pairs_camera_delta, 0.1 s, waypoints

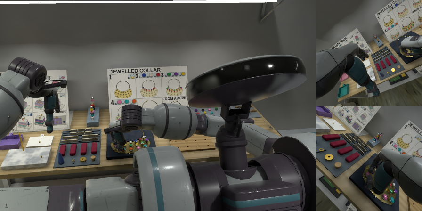R -180 179 1265, -5 85 53, -43 -50 75, 2, tips 24 40 134, 28 71 136, 9 55 79. L -390 46 1048, -2 88 47, 18 47 -87, 119, tips 21 14 152, 30 -130 154, 6 -130 154. Base. Camera 795, 2 -88 -47

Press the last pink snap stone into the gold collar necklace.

R: position x=+0 y=+3 z=+3 rotation rx=+0.0 ry=+0.5 rz=-0.1 grip=-2 thumb thumb_x=+1 thumb_y=+8 thumb_z=-4 index index_x=+0 index_y=-7 index_z=-4 middle middle_x=+0 middle_y=+0 middle_z=+0 | L: position x=+1 y=+0 z=+0 | base forward=+0 left=+0 turn_left=+0.0
